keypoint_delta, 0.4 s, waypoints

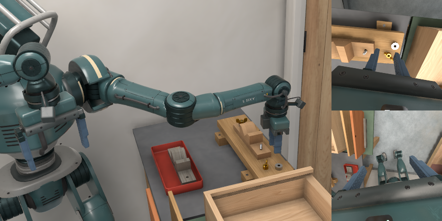R -279 455 709, 0 100 0, -82 0 -57, 110. L 273 743 1080, -1 100 1, 9 1 -100, 37. Base. Camera 882, -5 47 88, 99 11 0

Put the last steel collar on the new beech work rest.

R500500500 L508519476508500500492500497 B500500500
